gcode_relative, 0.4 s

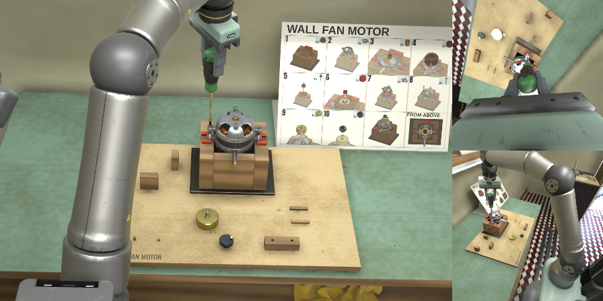R 565 -183 322, 6 0 -100, 83 56 5, 32. Base. Camera -701 -164 1191, 76 -3 -65, -1 -100 4

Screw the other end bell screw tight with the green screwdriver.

G91 G1 X0.6 Y-0.8 Z-0.1 A1.9 B1.4 C-48.0 S22.4
